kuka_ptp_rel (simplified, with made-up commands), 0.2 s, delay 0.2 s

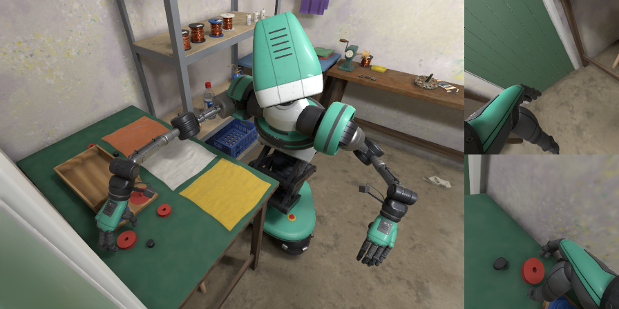R joints 104 19 -57 44 55 -69 11, 811 -178 817, -1 0 -100, 99 15 -1, 72, tips 15 4 124, 24 90 125, 6 90 125, -10 40 66, -22 39 60. L joints -27 19 63 137 68 -75 -20, 311 459 684, 0 0 -100, -100 0 0, 96, tips 15 12 123, 21 -106 124, 4 -106 125, -13 -107 122, -28 -104 102. Torso joints 77. Base. Camera 895 311 1488, -59 -44 -68, -59 81 -1

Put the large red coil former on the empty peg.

R: PTP_REL {A1 -0.57, A2 0.25, A3 -0.02, A4 0.52, A5 -0.17, A6 0.31, A7 0.24}
R: GRIP(71.9)
